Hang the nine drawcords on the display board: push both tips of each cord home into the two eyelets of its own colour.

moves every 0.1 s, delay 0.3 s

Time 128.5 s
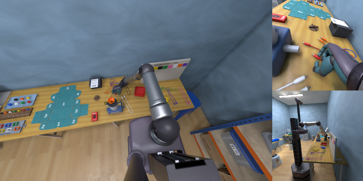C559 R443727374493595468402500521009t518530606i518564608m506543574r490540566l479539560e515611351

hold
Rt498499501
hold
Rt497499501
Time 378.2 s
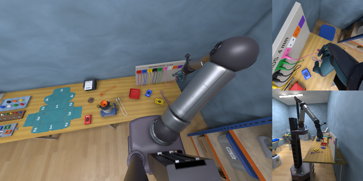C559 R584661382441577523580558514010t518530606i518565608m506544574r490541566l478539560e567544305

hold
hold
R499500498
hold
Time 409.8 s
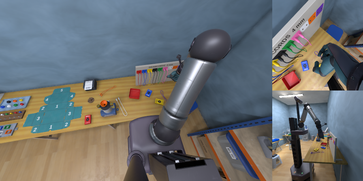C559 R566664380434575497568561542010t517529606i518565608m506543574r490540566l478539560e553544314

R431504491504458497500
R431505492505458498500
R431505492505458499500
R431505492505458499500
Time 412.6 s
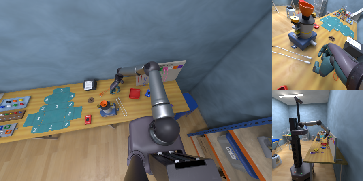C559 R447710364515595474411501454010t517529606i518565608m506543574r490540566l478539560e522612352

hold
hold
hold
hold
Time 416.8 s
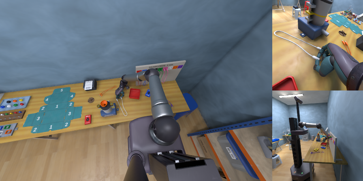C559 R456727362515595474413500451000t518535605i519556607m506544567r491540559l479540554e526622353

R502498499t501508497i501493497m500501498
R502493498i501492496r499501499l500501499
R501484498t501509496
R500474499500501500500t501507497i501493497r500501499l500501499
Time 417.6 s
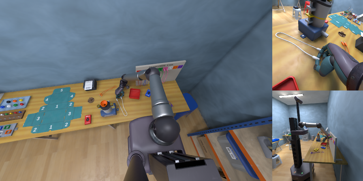C559 R456723361515595474413500451000t518535606i519556608m506545563r490542556l478542551e528616353

R544464481500519500500
R558479479500518500500
R566491479499518500500
R568497479499517500500
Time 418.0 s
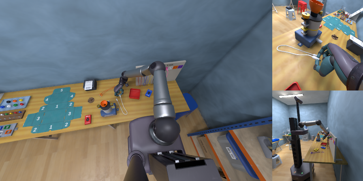C559 R458707359511596473406501465000t518535606i519556608m506545563r490543556l478542551e539600352

R569498480499517501500
R569499480500516500500
R570499480500516500500
R569501480500516500500
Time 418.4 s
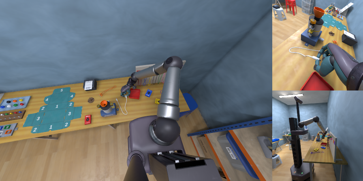C559 R478704353505595471401500485000t518535606i519556608m506545564r490543556l478542552e560592346

R568507481500516500500
R564516482500516500500t501504499
R554531485500516500500
R541546488500516500500
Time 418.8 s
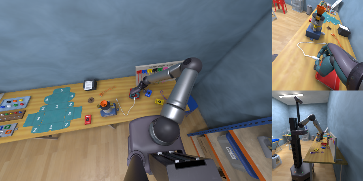C559 R499704347499596470400500502000t518535606i519556608m506545564r490543556l478542552e580588335

R526551493500514500500
R514549496500511499500
R506539498500507499500t501504498
R502528499
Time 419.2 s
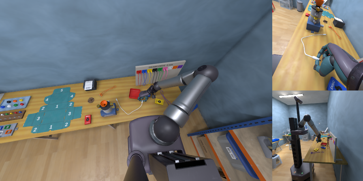C559 R515714343494595471402499520001t518535606i519556608m506545564r490543556l478542552e593598327

R500517499
hold
hold
hold
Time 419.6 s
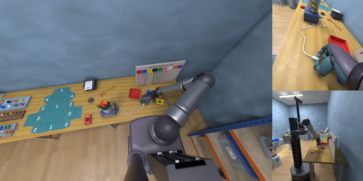C559 R518727342492595471404500528001t518535606i519556608m506545564r490543556l478542552e595607327

Rt501505498i501495497
Rt501506497i501494496m500500499l501500499
Rt501507497i501493496
hold
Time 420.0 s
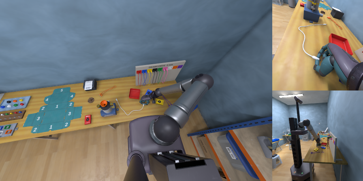C559 R518727342492596472404500528001t518535606i519556608m506545564r490543556l478542552e595608328

R500500499t500503499i500497499
Rt500499500i500501500m500500501l499500501
Rt500497500i500503500
Rt500495501i500505500
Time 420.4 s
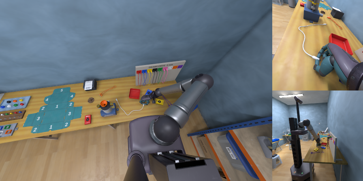C559 R518727342492596472404500528000t518535606i519556607m506545563r490543556l478542551e595608328

Rt500493501i500508500m500499504r500498502l500500501
Rt499493501i499508501m500499507r500499504l502497503
Rm500499507r500497505l501499503
Rt499496501i499501500m500500506r500499507l501498505
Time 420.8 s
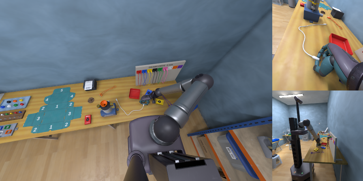C559 R518727342492596471404500528007t518531606i519561607m506544564r490542557l477542552e595608327

Rt499499500m500500505r500499506l501499505
Rt500504499i500495498m500500502r500500503l501499503
Rt500509498i501492497m500500497r500501498l501501499
Rt501510497i502491496m500500497r500500497l501500497
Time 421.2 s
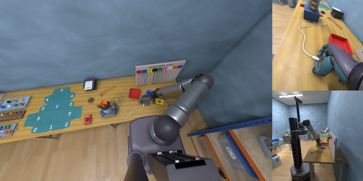C559 R518727342492596471404500528013t518526606i518565608m506543572r490540563l478540556e595607328

Rt500499501i500503501m500500499r500500499l501500500
Rt500496502i499506503m500500502r500500502l500500502
Rt499494502i498507503r500500502l500500502
Ri499503501m500500503r500500502l500500502
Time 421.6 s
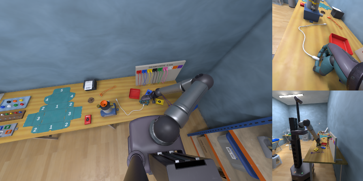C559 R518727342492596471404500528001t518534604i519558605m506543570r490540563l479540556e595608327

R500494499r500500502
R499486499t500499501
R499478497500498500500
R498472495500495500500t500501500
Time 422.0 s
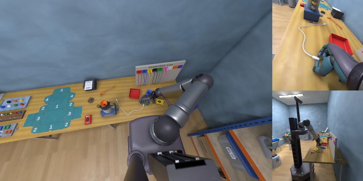C559 R518727342492596471404500528010t517529606i518565607m506543573r490540565l479539559e595607327

R498475494499487497500
R498481495499477493500i500499500
R497488496499469489500
R497493497499464487500
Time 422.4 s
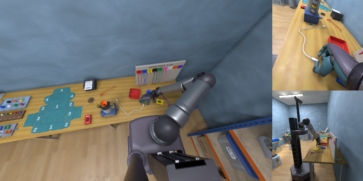C559 R518721342493596471403500525010t517529607i517565608m506543574r490540566l479539559e594600327

R497495497500462489500
R498496497501460492500
R499496497501459495500
R499496497501459497500
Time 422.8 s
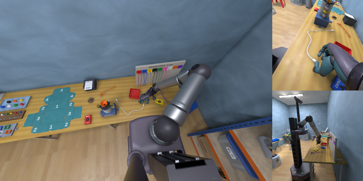C559 R518717340513595471401511493010t517529606i518565608m506543574r490540566l479539559e578591337

R498496497501459497500
R498496496501459498500
R498497496501459498500
R499497495501459498500
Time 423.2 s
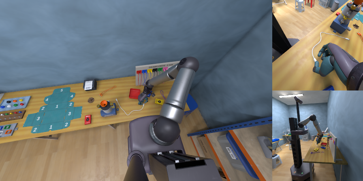C559 R518716340529594482414517451010t517529606i518565608m506543574r490540566l479539559e565589343

R499497495501459498500
R499497495500459499500
R499497495500459499500
R499497495500459499500
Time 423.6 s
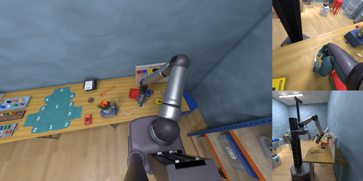C559 R518715339535593498444519419010t517529606i518565608m506543574r490540566l479539559e554588347

R500497495500459499500
R500497495500459500500
R500498494500459500500
R500498495500459500500
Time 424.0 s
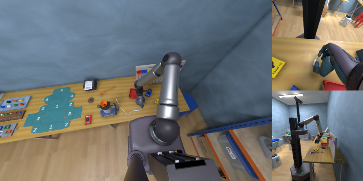C559 R517714339534593514485520403010t517529606i518564608m506543574r490540566l479539559e543586348

R500498495500459499500e471495498
R500498495499459498500
R500498494496459497500
R500498495494460495500
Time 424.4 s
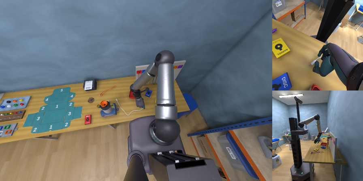C559 R517714338524593527529520406010t517529606i518564608m506543574r490540566l479539559e533584348

R500499495492461492500
R500499495492461490500
R500499493494462490500
R500499492496463491500
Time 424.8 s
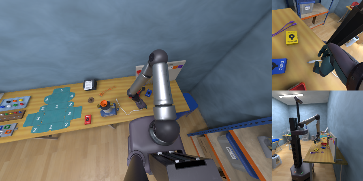C559 R516713337514594532568515428010t517529606i518564608m506543574r490540566l479539559e524583347

R499501487498471494500e468507495
R497502484499481496500e476508497
R497502484
hold
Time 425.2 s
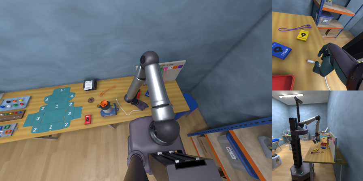C559 R516713335511595531592502461010t517529606i518564608m506543574r490540566l479539559e512585346

hold
R500500498
hold
hold
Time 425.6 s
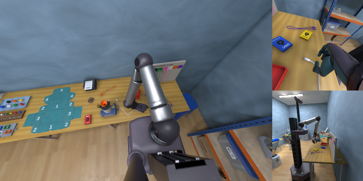C559 R515713331509595531596500472010t517529606i518564608m506543574r490540566l479539559e508587345

hold
hold
R501500499
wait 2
R504512507
R506523515t501504498i501496498m500500499r500500499l500500499
R507533517t500503500i500497500m500501500r500500499l500500501
R506534514t501505498i501495498m500500499l500500499
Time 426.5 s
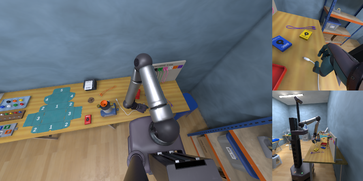C559 R515714331509595531596500472010t517529606i518564608m506543574r490540566l479539559e508587345

R505529508t500500501i500500501m500500501r500500501l500500501
R503521503t501504499i501496499m500500499r500500499l500500499
R502513501t500498501i500501501m500500501r500500501l500500501
hold
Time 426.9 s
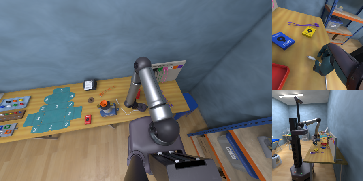C559 R517724336510595531596500472003t518533605i518560606m506543574r490540566l479539559e507596348

hold
Rt499502502i500497502
hold
hold
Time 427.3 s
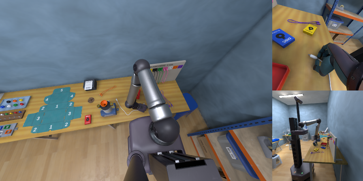C559 R517727336510594531596500472002t518534604i519560606m506543574r490540566l479539560e507599348

Rt499503501i500496501
Ri500496501
Ri500496501
Rt499502501i500496500
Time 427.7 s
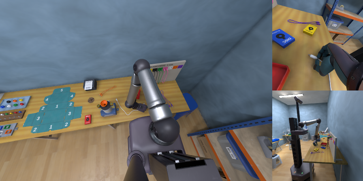C559 R517727336510594531596500472000t518536606i519556607m506543574r490540567l479539560e507598348

Rt500501499i500498499r500500499
Rt501507496i502492496m500500497r500500497l500500498
Rt502513493i503487492l501500497
Rt501514492i502487492m500500497r500500497
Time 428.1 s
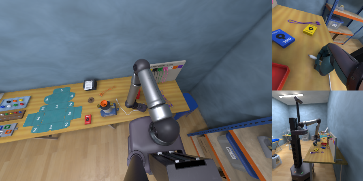C559 R517727336510594531596500472000t518537606i519553608m506543574r490540566l479539560e507598348

R501502499m500500497r500500497l501501497
Rt501514493m500500497r500500497
Rm500500497r500500497l500500498
Rm500500497r500500497l500500498
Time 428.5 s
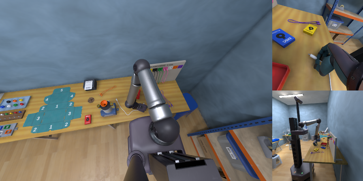C559 R517727336509594531596500472000t518538605i520552606m506543571r490540563l479539557e507598348

Rm500500497l500500498
Rm500500497r500501497l500501498
R501499499t503521486i504481486m500500497l500501498
R501493499t504527480i505476480m500501498e506496501
R501483499500501500500t504527479i506476479m500501498r499501499l500501498e509485500
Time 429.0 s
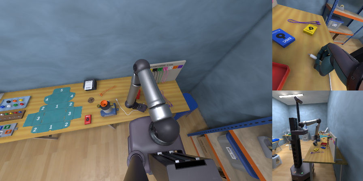C559 R517727336509594531596500472000t518538605i520552606m506543566r491540559l479540554e507598348

R500470499500503501500t504527480i506477480r499501499
R499458500500511502500t504523483i505479483m500501498r499501498
R497451500501523503500t503520487i504482487m500501497r500501498l500501498
R495446501501533503500t502516490i503484490r500501498
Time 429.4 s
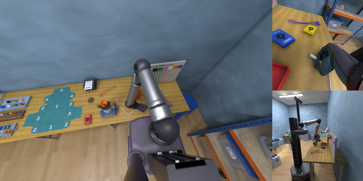C559 R517725336509595531596500472000t518540605i519551606m506544564r490541557l478541551e509595348

R492445501501540504500t503517489i504484489m500501499r500501499l500501499
R490444502502542504500t503521486i504481486m500500501r500501500l500500501e545458488
R488444502502543504500t504524483i505479482
R487444503503543504500t504526480i506477480
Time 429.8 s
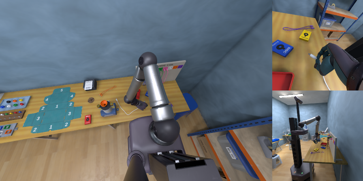C559 R516710336514595529586503449000t518539606i519551608m507545561r490542555l478542550e519580345

R486445504503543503500t505528477i507475476m500500501
R484446505504543503500t505529475i507474475
R482446505504543503500
R481447505504543502500
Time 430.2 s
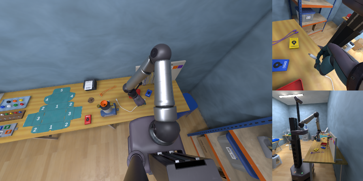C559 R512690337523595522549508413000t518540606i519551607m507545562r490543555l478542550e532568340

R480447505504543502500
R479448506504543501500i507473475
R478448506504543500500
R478448506505543500500
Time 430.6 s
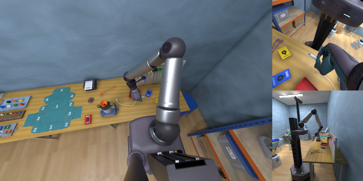C559 R506673339530594514504513401000t517541606i519552607m507545562r490543555l478542551e539558332

R478448506505543499500t506528475
R479448506505543499500
R479448506504543499500
R479448505504542498500
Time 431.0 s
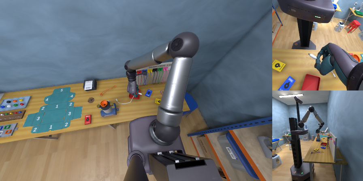C559 R500659340534594505464518408000t517541606i519552608m507545562r490543555l478542551e543548323

R479448505503542498500
R480448506503543497500
R481447507503543497500
R486447509502543496500t505525479i506475478
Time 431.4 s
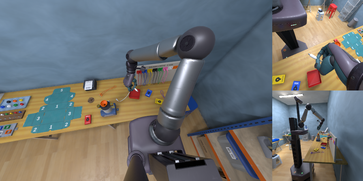C559 R493642342535593493427523435000t517541606i519552608m507545562r490543555l478542551e543540311

R491446512502543496500t504522483i505478482m500501498r500501499l500500499
R501448516501543496500t503518487i504481486r500501498
R512452520501543496500t502515491i503485490r500501499
R525459523500543495500t502515490m500499501
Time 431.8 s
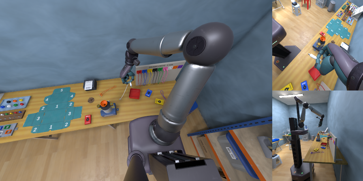C559 R487626344533592480407528476000t517541606i519552608m507545562r490543555l478542551e541533298

R536468526500542495500r500500501l501500501
R544478527499542495500
R549487527499542496500m500500501
R551493526498543496500
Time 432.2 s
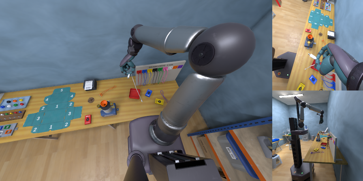C559 R490611350524591467408532521000t518540607i519551608m507546561r490544554l477542550e539530287

R553497525498543496500
R553499524497543496500
R553499524497542496500
R553501524497542496500
